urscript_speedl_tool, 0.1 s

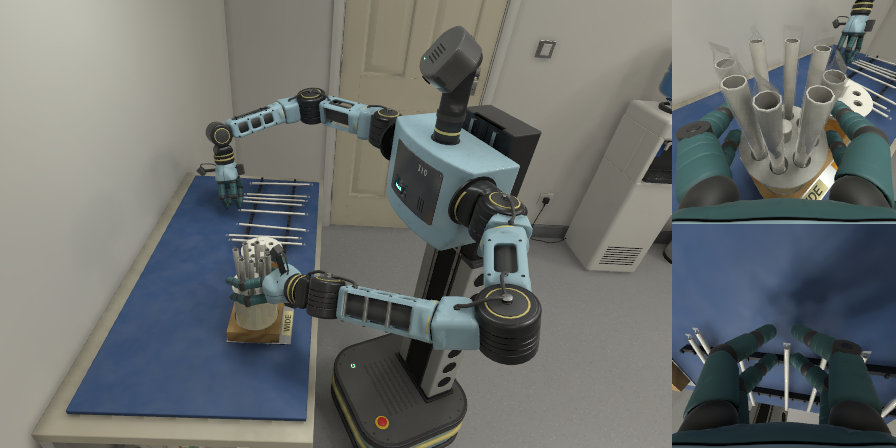R -277 738 1112, 16 97 -18, 1 18 98, 14, tips 19 -15 131, 19 15 131, -19 15 131, -19 -16 131. L -137 631 666, -71 37 60, 65 0 76, 91, tips 19 54 132, 19 -53 132, -19 -57 131, -19 56 130. Base. Camera 795, 4 58 81, 100 -7 0

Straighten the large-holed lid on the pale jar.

speedl(in_tool([0.000, 0.000, 0.000, 0.00, 0.00, 0.00]), a=5) # right
rq_move(223) # right
set_thumb([0.000, 0.000, 0.000]) # right
set_index([0.000, 0.000, 0.000]) # right
set_middle([0.000, 0.000, 0.000]) # right
set_ring([0.000, 0.000, 0.000]) # right
speedl(in_tool([0.000, 0.000, 0.000, 0.00, 0.00, 0.00]), a=5) # left
rq_move(97) # left
set_thumb([0.000, -0.017, 0.002]) # left
set_index([0.000, 0.033, 0.002]) # left
set_middle([0.000, 0.042, 0.001]) # left
set_ring([0.000, -0.035, 0.002]) # left
set_base([0.000, 0.000, 0.00])
